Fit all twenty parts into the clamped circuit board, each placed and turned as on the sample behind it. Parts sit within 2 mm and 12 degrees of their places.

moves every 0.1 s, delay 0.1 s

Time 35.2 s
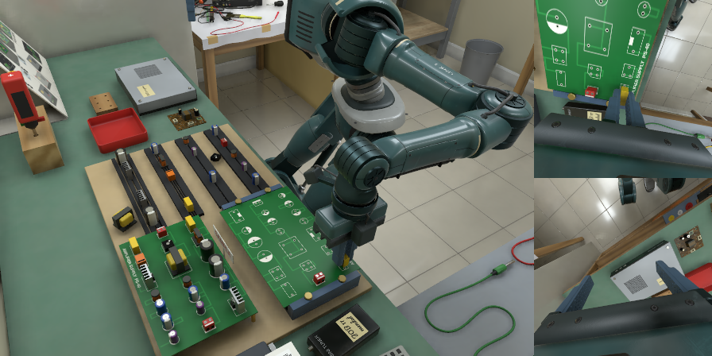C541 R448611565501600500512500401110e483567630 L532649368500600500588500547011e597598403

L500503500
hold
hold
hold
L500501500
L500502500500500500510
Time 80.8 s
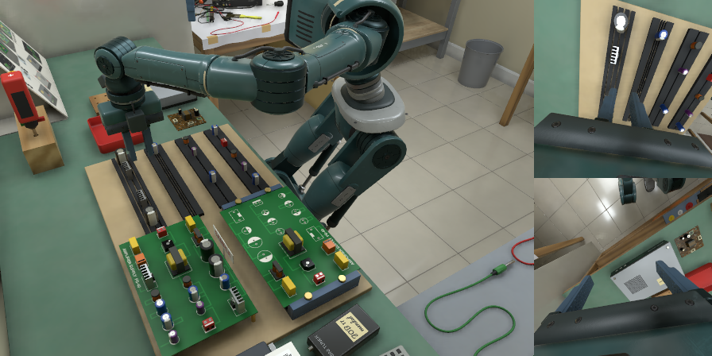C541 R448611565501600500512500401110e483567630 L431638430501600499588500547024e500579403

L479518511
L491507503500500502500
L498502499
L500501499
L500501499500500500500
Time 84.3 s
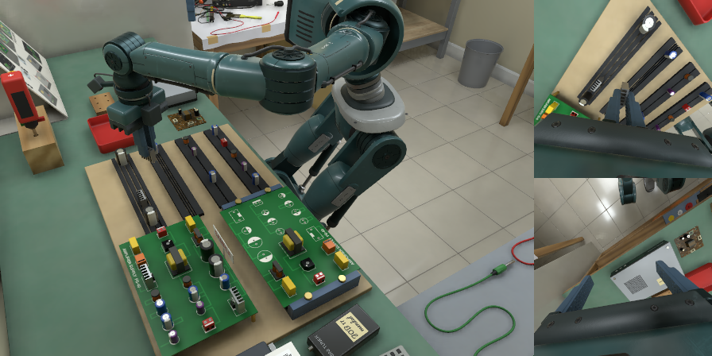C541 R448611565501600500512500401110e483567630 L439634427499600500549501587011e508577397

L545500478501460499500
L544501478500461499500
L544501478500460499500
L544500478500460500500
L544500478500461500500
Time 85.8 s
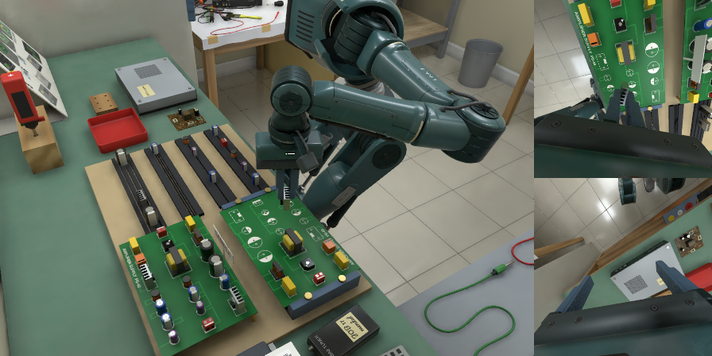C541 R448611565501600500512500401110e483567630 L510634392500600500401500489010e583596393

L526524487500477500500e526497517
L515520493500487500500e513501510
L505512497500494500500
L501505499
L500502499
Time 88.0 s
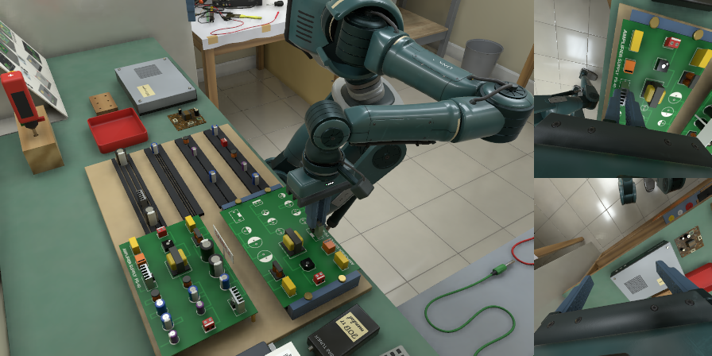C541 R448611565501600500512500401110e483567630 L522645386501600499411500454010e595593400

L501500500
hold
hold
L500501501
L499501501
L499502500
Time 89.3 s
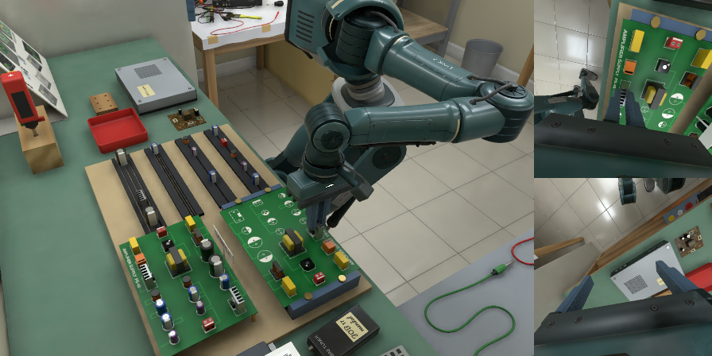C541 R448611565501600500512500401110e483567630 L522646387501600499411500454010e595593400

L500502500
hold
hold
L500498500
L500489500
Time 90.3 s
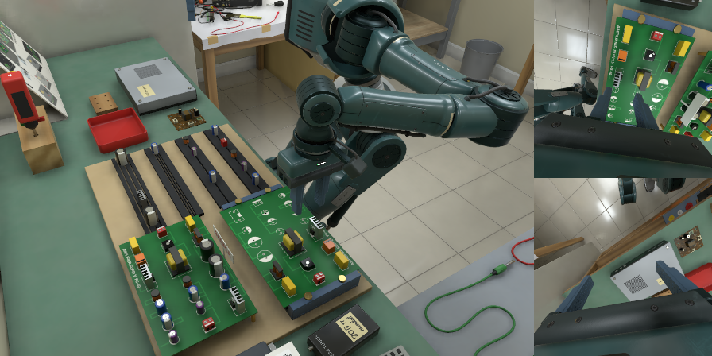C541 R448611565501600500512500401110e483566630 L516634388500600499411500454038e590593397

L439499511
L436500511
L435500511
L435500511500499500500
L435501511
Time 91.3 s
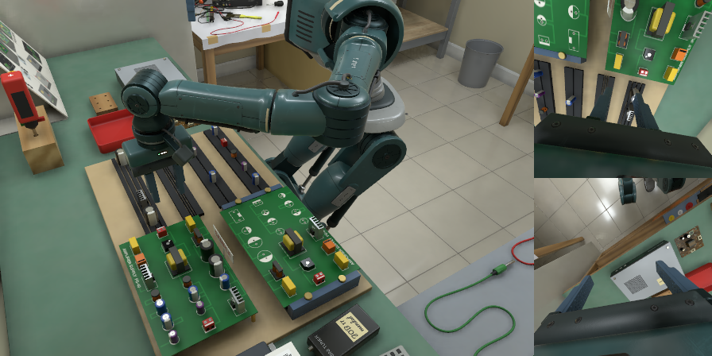C541 R448611565501600500512500401110e483567630 L449639399502600500412501453038e525585388

L477519502
L490508500
hold
L500501499
hold
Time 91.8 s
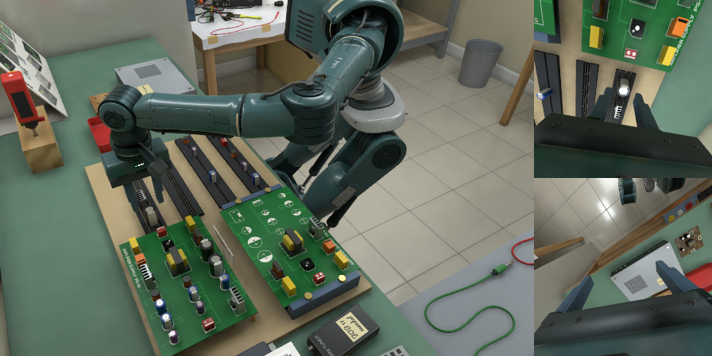C541 R448611565501600500512500401110e483567630 L440645401501600500412501453038e514587393

hold
hold
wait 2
L500504500
L500509500500501500500
L500513500
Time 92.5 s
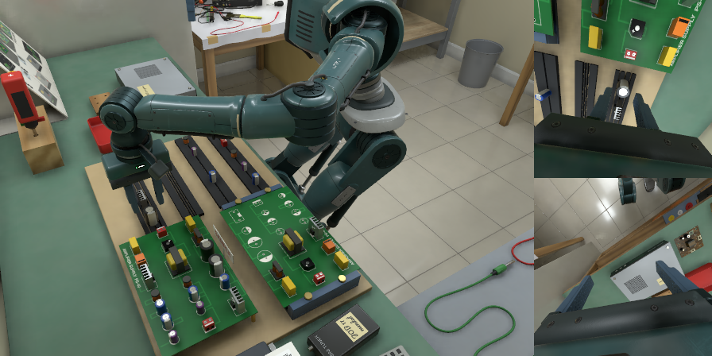C541 R448611565501600500512500401110e483567630 L440647400501600500412501453038e514588393

L500513500
L500512500
L500509500
L500505500
L500502500
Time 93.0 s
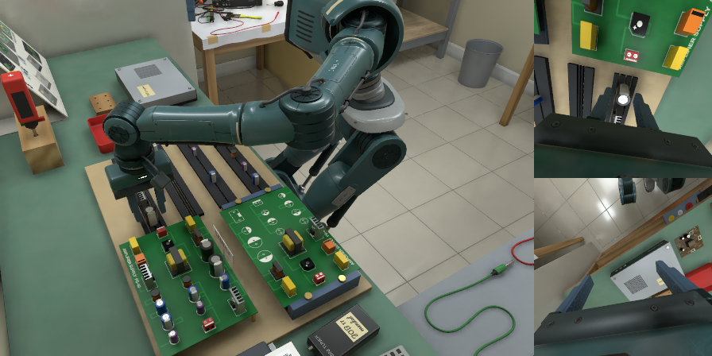C541 R448611565501600500512500401110e483567630 L440652400501600500411501454038e514590393

L500501500
L500501500500500500462
L500500500
hold
hold
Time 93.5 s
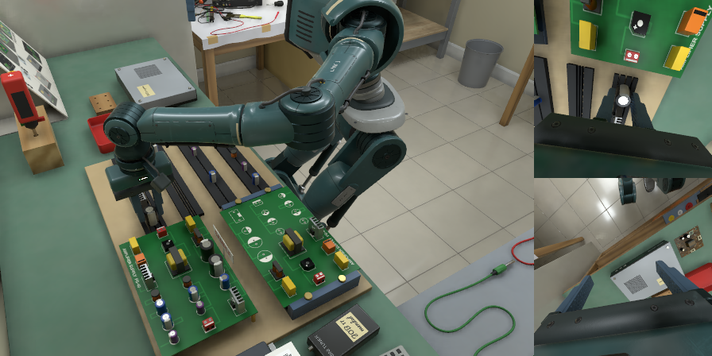C541 R448611565501600500512500401110e483567630 L440653400501600500411501454025e514590393

hold
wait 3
L500494500
L500487500
L501480500
L503476498
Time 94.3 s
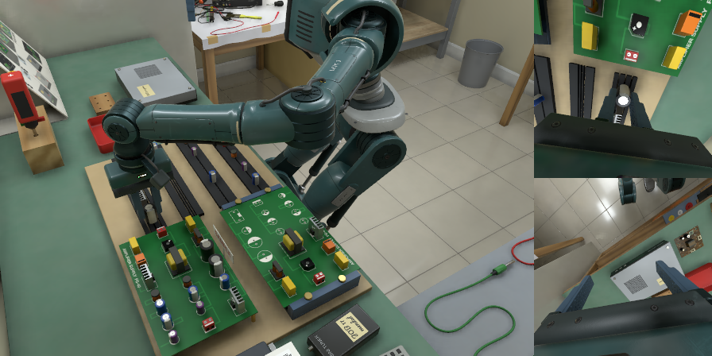C541 R448611565501600500512500401110e483567630 L440651400501600500411501454023e514589393

L512470494
L523465489
L537462483
L547465477
L553476474
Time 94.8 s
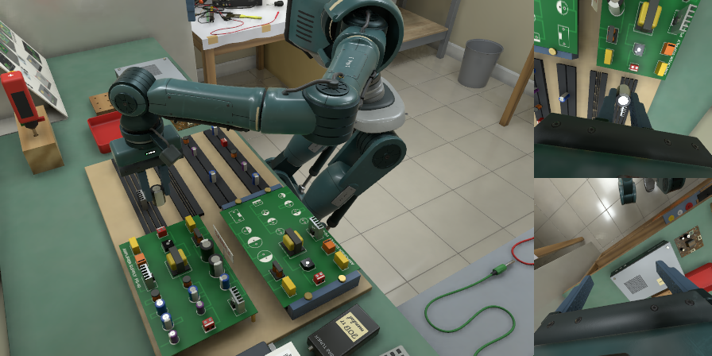C541 R448611565501600500512500401110e483567630 L447636397500600500411500454023e524585389

L554489474
L554501474
L554510474500501499500
L554521474
L551528476500500499500e549507506
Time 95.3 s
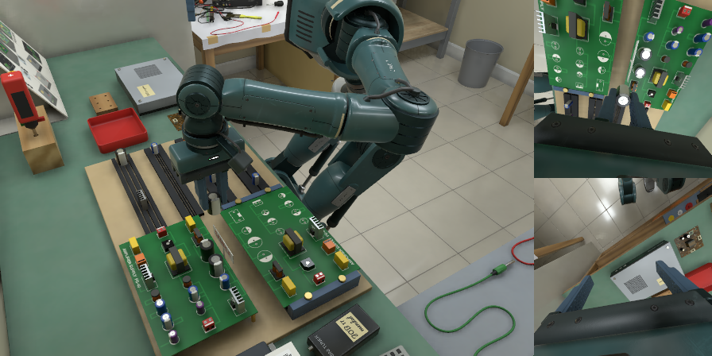C541 R448611565501600500512500401110e483567630 L475628384500600500411500454023e551586385

Re500502501 L541531480e539508507
L529528486
L516519492
L507510497
hold
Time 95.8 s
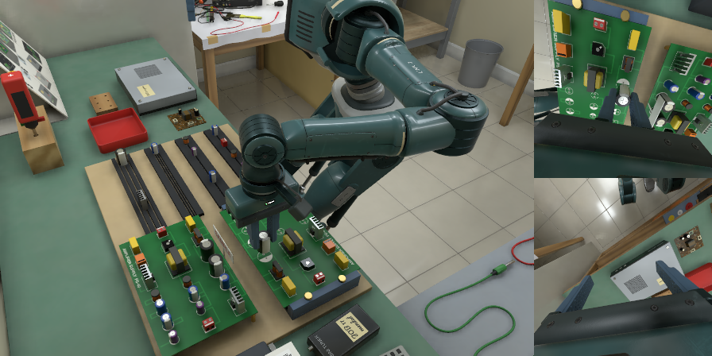C541 R448611565501600500512500401110e483567630 L497642373502600500411501454023e570589388

L499501500
L499501500
hold
hold
hold
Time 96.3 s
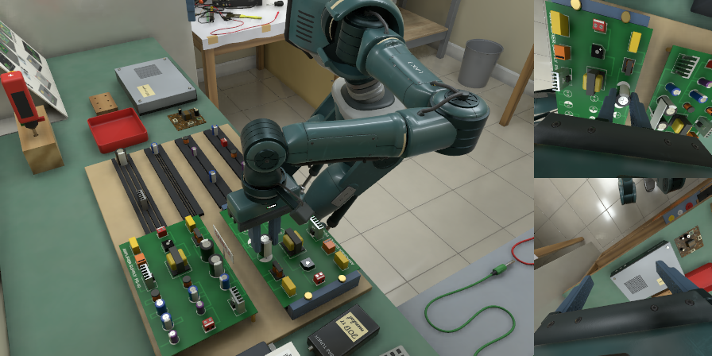C541 R448611565501600500512500401110e483567630 L498644373502600500411501454023e570589388

L500502500
L500505500
L500506500
L500505500
L500504500
L500503500
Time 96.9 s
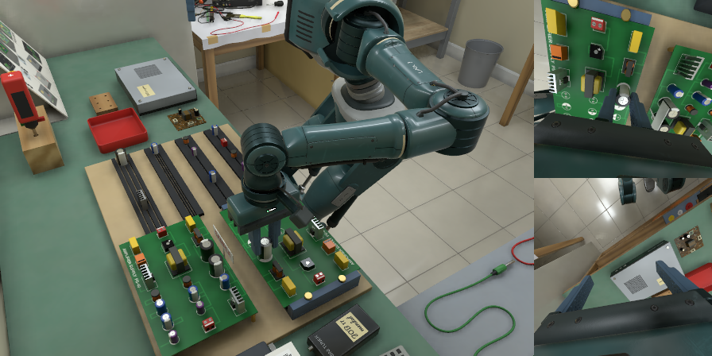C541 R448611565501600500512500401110e483567630 L498646373502600500411501454023e570589388

L500502500
hold
hold
hold
L500501500
L500501500500500500510
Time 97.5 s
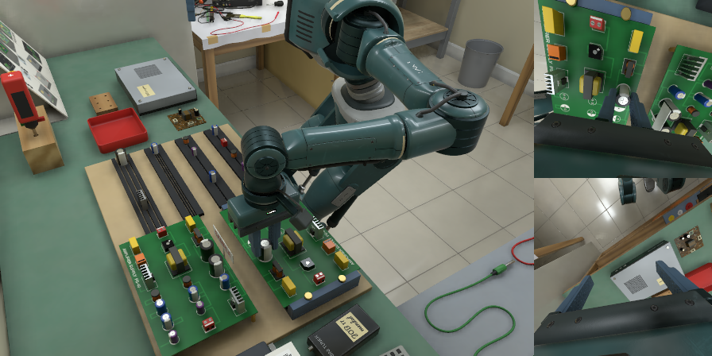C541 R448611565501600500512500401110e483567630 L498647373502600500411501454023e570589388

hold
hold
hold
L500499500
L500490500
L500478501500501500493
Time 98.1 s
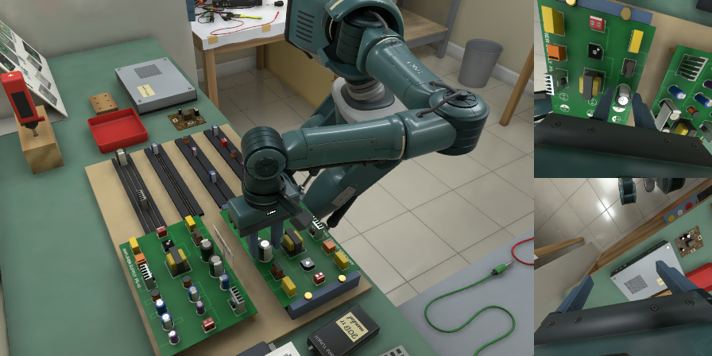C541 R448611565501600500512500401110e483567630 L498647373502600500411501454033e570589388

L497469506500506500500
L494466513500512500500
L488476523500522500500
L483489532500531500500
L480497538500536500500
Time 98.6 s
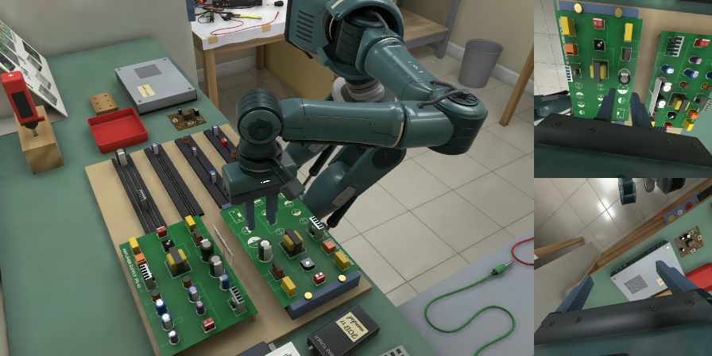C541 R448611565501600500512500401110e483567630 L495633378501600500404501471026e568588387

L480500540501538500500
L479500542501539500500
L479500542501539500500
L479500541500539500500
L479500541500539501500
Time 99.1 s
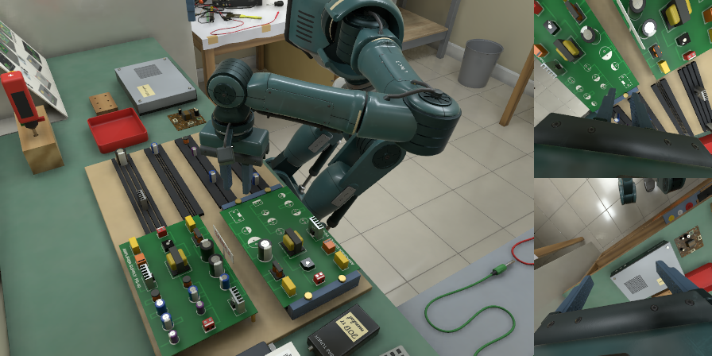C541 R448611565501600500512500401110e483567630 L484633400501600500408501540026e556587385

L479500541501539501500
Re500500500 L479500541501538500500e465494502
L480500541500538500500
L479499540500539501500
L479501540500539500500
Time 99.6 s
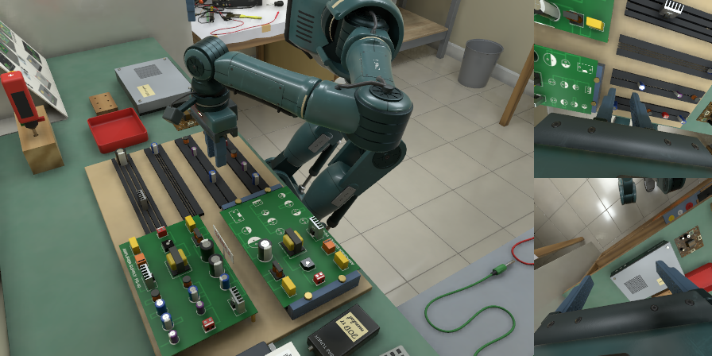C541 R448611565501600500512500401110e483567630 L473633422500600499457501590026e537585386

L479501541500539500500
L479500541500539500500
L479500541501539500500e461494516
L479501541501539500500
L479503541500539501500
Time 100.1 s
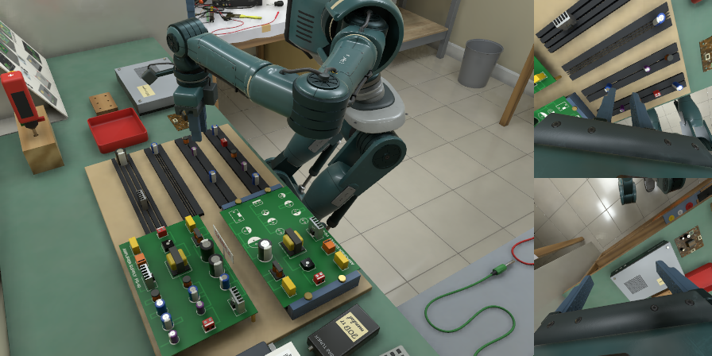C541 R448611565501600500512500401110e483567630 L463633441500600499521501598026e515583393

L479513540500538501500
L480522538500536501500
L484527532500531500500
L488526525500524500500
L493516514500513500500
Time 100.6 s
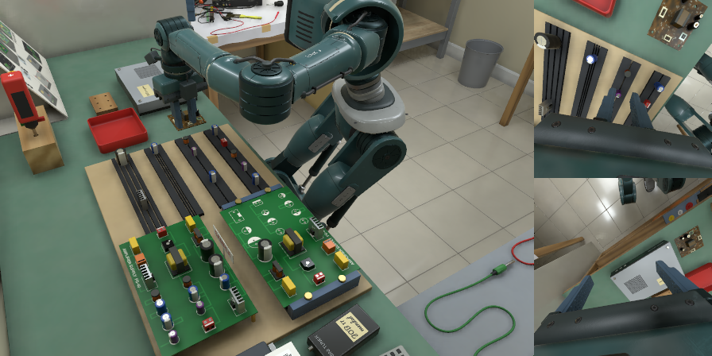C541 R448611565501600500512500401110e483567630 L451641464500600499582501558026e496585405

L497507505500505501500
hold
L500501500
hold
L500500500
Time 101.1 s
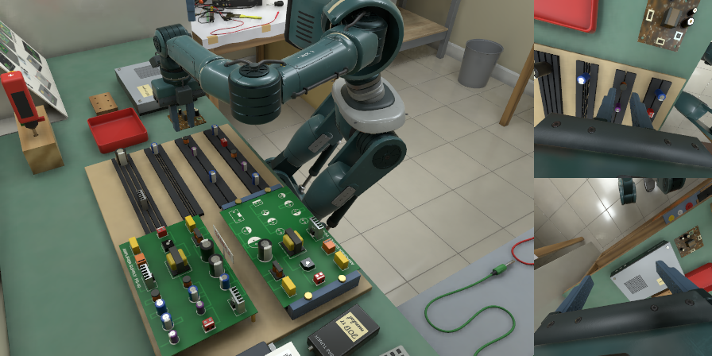C541 R448611565501600500512500401110e483567630 L449645468499600499588501547026e493588408

hold
hold
L500506500501500500500
L500513500
L500518500
L500519500
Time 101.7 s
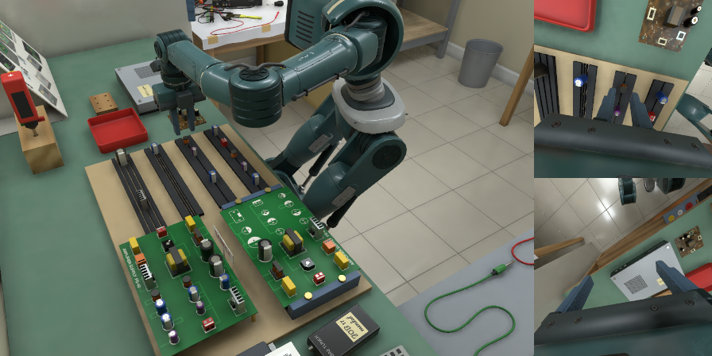C541 R448611565501600500512500401110e483567630 L449649467499600500588501547026e494589408

L500517500
L500513500
L500508500
hold
hold
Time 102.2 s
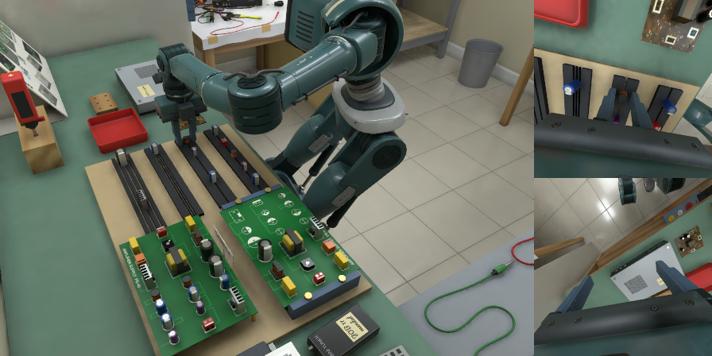C541 R448611565501600500512500401110e483567630 L449656467499600499588501547026e493592408

L500500500500500500473
hold
hold
hold
hold
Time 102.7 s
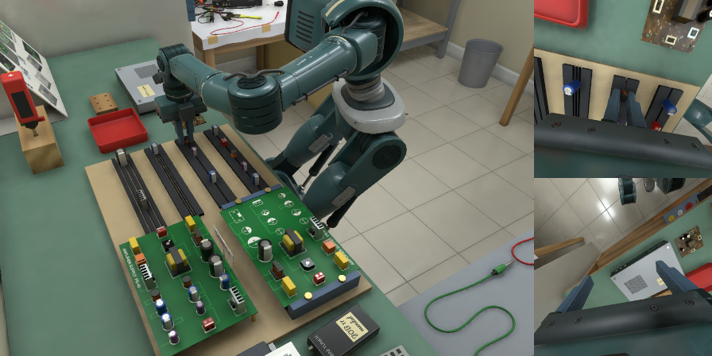C541 R448611565501600500512500401110e483567630 L449656467499600499588501547013e493593408

hold
L500494500
L501487499e500491500
L505480495
L511478488
L522478476
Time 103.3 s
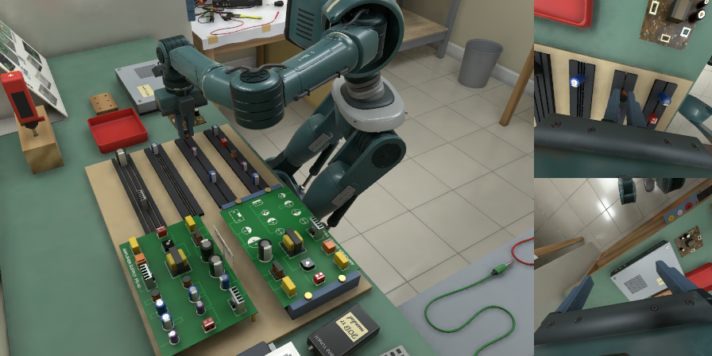C541 R448611565501600500512500401110e483566631 L450650466499600500588501547012e494589407

L531480466
L538488459500500499500
L541496456
L542500456
L543501455
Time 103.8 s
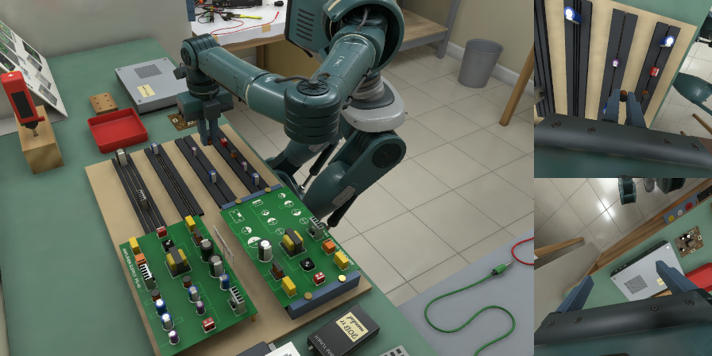C541 R448611565501600500512500401110e483566631 L468643446499600500588501547012e515587392

L542500455
L541500455
L541500456e571503498
L542501455e571504505
L542500455e569503510
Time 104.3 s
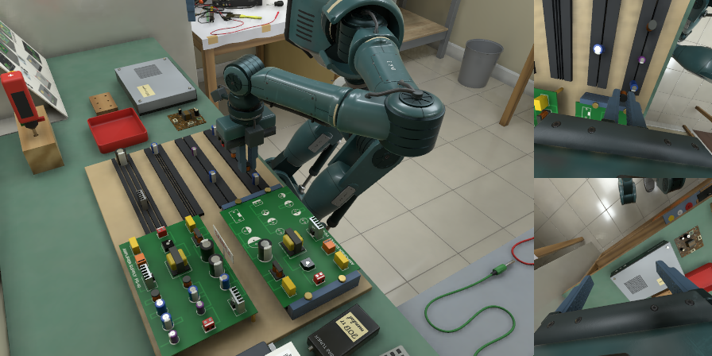C541 R448611565501600500512500401110e483567631 L491643423500600500588500547012e552587385

Re500500501 L541499455e565503517
L540500456e558502520
Re501497500 L539503457e550502523
L533508464e537501520
L524512474e525501515
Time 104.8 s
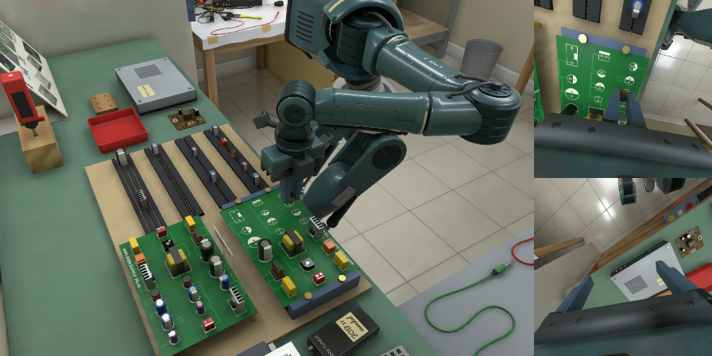C541 R448611565501600500512500401110e483567630 L512644400500600500588500547012e585589394

L513509485
L504504494
hold
L500501500
hold
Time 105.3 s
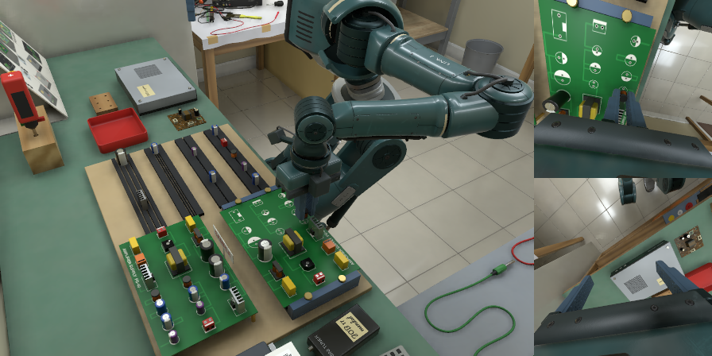C541 R448611565501600500512500401110e483567630 L517647394500600500588500547012e592589398

hold
hold
L499502500
L500505500
L500505500
L499504499
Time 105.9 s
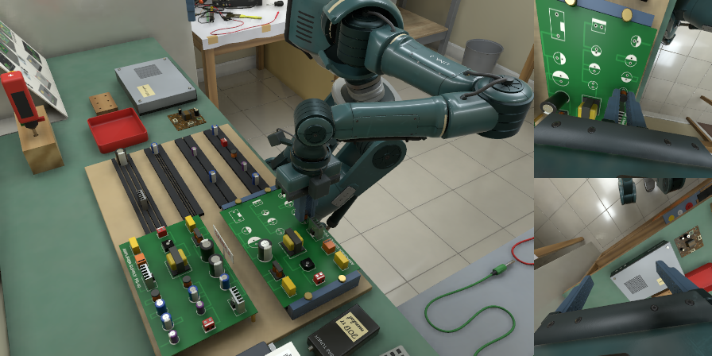C541 R448611565501600500512500401110e483567630 L517648394500600500588500547012e592589398

L499503499
L500503500
hold
hold
hold
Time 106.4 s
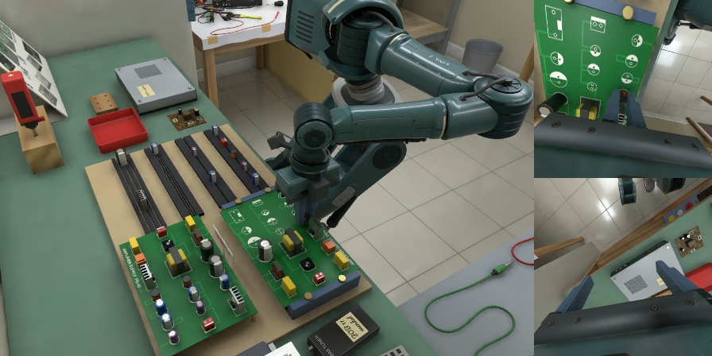C541 R448611565501600500512500401110e483567630 L517650394500600500588500547012e591589398

L499501500
L499502500500501500510
L500502500
hold
hold
L500498500
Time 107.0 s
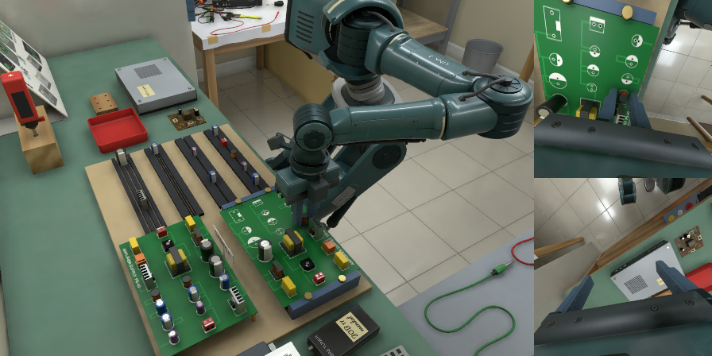C541 R448611565501600500512500401110e483567630 L517651394500600500589500546022e591588397

L500489500
L499480501500500500504
L495480509
L488485519
L478493534e476503486
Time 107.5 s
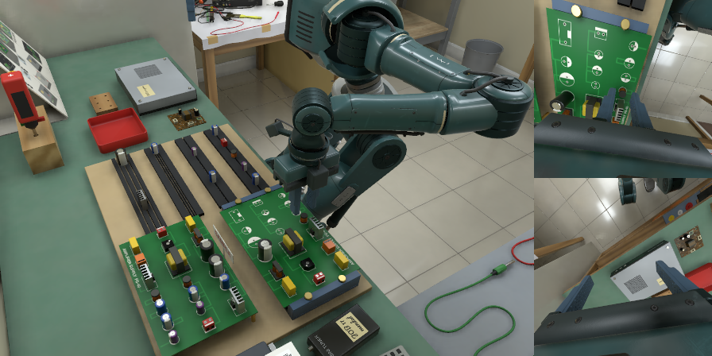C541 R448611565501600500512500401110e483567630 L516643396500600500589500546026e591588397

L471498547e462501479
L466500554e449499477
L465500555
L464500556
L465500556
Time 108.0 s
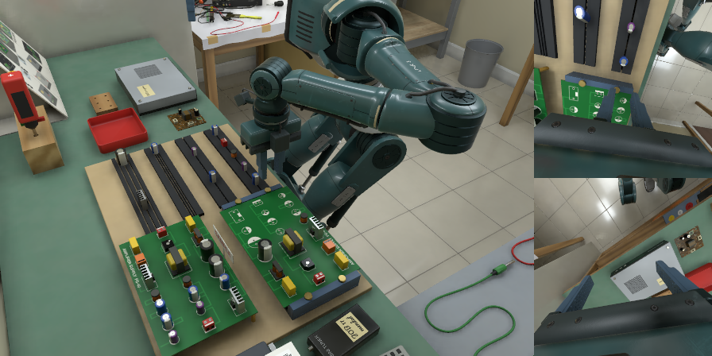C541 R448611565501600500512500401110e483567630 L499642422501600499589500546026e568588387

L465500556
L466501554e420497506
L471506546e433498511
L478510535500499501500e450501513
L487508520e472502509
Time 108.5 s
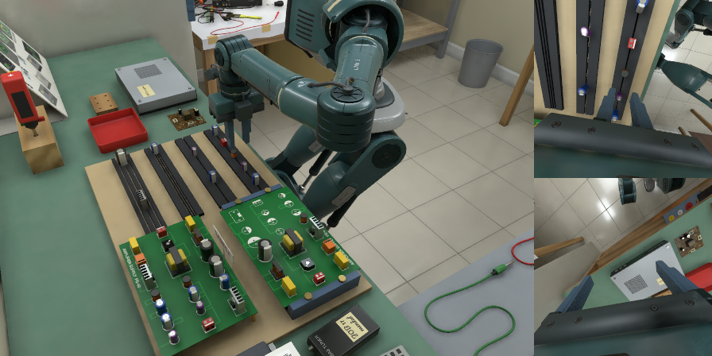C541 R448611565501600500512500401110e483566630 L482644449500600499589500546026e527587388

L494503509
hold
hold
hold
hold
L500507499
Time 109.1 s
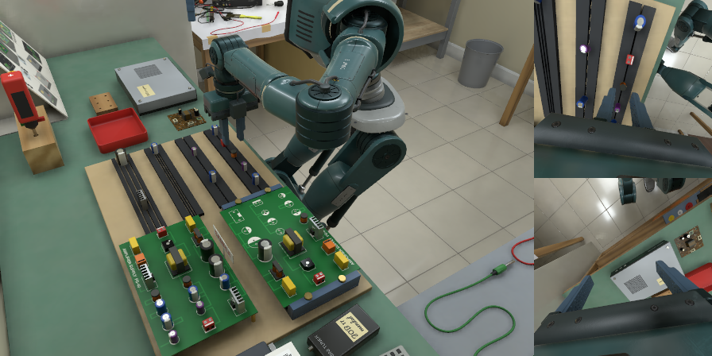C541 R448611565501600500512500401110e483566630 L480645453500600499588501547026e520587390

L500513499
L500518500
L500519500
L500517500
L500513500
